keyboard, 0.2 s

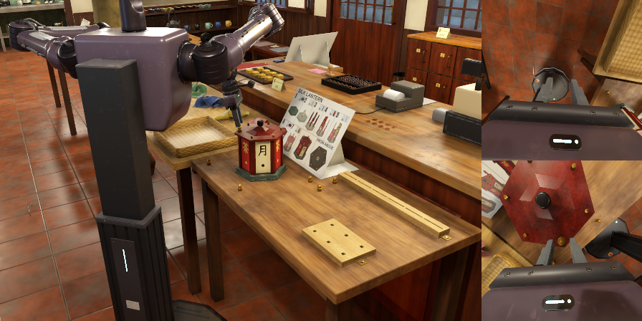R -28 602 1700, 20 98 -5, -21 0 -98, 32. L -536 532 1774, 1 100 0, 83 0 55, 36. Base. Camera 826, -1 41 91, 100 4 0

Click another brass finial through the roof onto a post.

R> a5 r12 s18 e4
